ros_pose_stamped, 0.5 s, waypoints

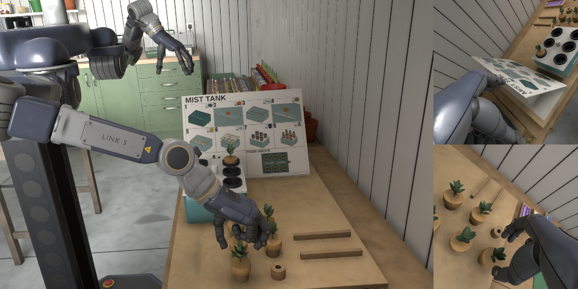R 492 -406 106, 0 0 -100, 100 0 0, 52, tips 15 13 124, 24 80 125, 6 81 125, -10 40 66, -22 39 60. L 300 225 361, 0 0 -100, -92 40 0, 96, tips 15 12 123, 21 -106 124, 4 -106 125, -13 -107 122, -28 -104 102. Base. Camera 477 -1002 560, -3 93 -37, 100 1 -6
right_pose: {position: {x: 0.4919, y: -0.4063, z: 0.1058}, orientation: {x: 0.706, y: 0.708, z: 0.000, w: 0.003}}
right_gripper: {position: 0.0524}
right_thumb: {thumb_x: 0.0146, thumb_y: 0.0131, thumb_z: 0.1245}
right_index: {index_x: 0.0236, index_y: 0.0803, index_z: 0.1252}
right_middle: {middle_x: 0.0064, middle_y: 0.0807, middle_z: 0.1253}
right_ring: {ring_x: -0.0096, ring_y: 0.0401, ring_z: 0.0657}
right_little: {little_x: -0.0215, little_y: 0.0386, little_z: 0.0597}
left_pose: {position: {x: 0.3000, y: 0.2253, z: 0.3606}, orientation: {x: 0.550, y: -0.835, z: 0.000, w: 0.001}}
left_gripper: {position: 0.0960}
left_thumb: {thumb_x: 0.0150, thumb_y: 0.0120, thumb_z: 0.1231}
left_index: {index_x: 0.0211, index_y: -0.1057, index_z: 0.1242}
left_middle: {middle_x: 0.0040, middle_y: -0.1062, middle_z: 0.1253}
left_ring: {ring_x: -0.0125, ring_y: -0.1069, ring_z: 0.1215}
left_little: {little_x: -0.0281, little_y: -0.1044, little_z: 0.1022}
base: {forward: 0.0000, left: 0.0000, turn_left: 0.000}

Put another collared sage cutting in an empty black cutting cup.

right_pose: {position: {x: 0.4914, y: -0.4083, z: 0.0632}, orientation: {x: 0.703, y: 0.711, z: -0.001, w: -0.003}}
right_gripper: {position: 0.0473}
right_thumb: {thumb_x: 0.0146, thumb_y: 0.0171, thumb_z: 0.1245}
right_index: {index_x: 0.0236, index_y: 0.0763, index_z: 0.1252}
right_middle: {middle_x: 0.0064, middle_y: 0.0767, middle_z: 0.1253}
right_little: {little_x: -0.0214, little_y: 0.0386, little_z: 0.0598}
left_pose: {position: {x: 0.2999, y: 0.2254, z: 0.3606}, orientation: {x: 0.550, y: -0.835, z: 0.000, w: 0.002}}
